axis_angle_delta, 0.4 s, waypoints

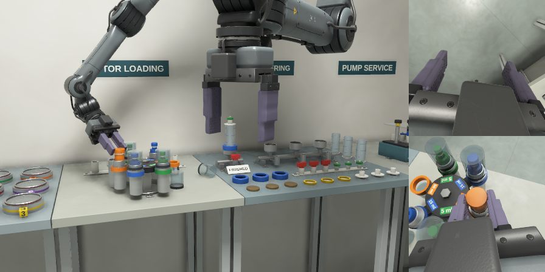R 308 -350 144, -1 82 -57, 100 2 2, 34. L 505 295 301, 0 0 -100, 0 -100 0, 94. Base. Camera 957 655 394, -71 -68 -18, -69 72 0

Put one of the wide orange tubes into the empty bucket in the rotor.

right position: 0.0 -0.1 -0.9; rotation: -0.89 0.46 -0.02 0.4; gripper: 4.8
left position: 0.0 0.0 0.0; rotation: -0.92 0.37 -0.11 0.1
base: 0.0 0.0 0.0
